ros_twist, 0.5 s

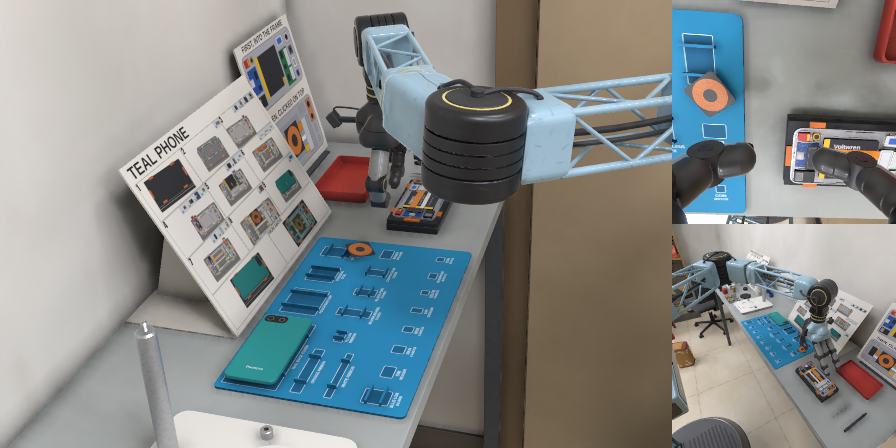R 651 -108 73, 0 -2 -100, -5 -100 2, 45, tips 0 -35 158, 30 124 157, 0 33 160, -30 125 157. Camera 318 1273 759, 27 -85 -46, -96 -27 -7

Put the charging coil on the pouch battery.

twist: {linear: {x: 0.062, y: 0.117, z: -0.035}, angular: {x: 0.00, y: -0.01, z: 0.00}}
gripper: {position: 0.045}
thumb: {thumb_x: 0.000, thumb_y: 0.000, thumb_z: 0.000}
index: {index_x: 0.000, index_y: 0.000, index_z: 0.000}
middle: {middle_x: 0.000, middle_y: 0.000, middle_z: 0.000}
ring: {ring_x: 0.000, ring_y: 0.000, ring_z: 0.000}
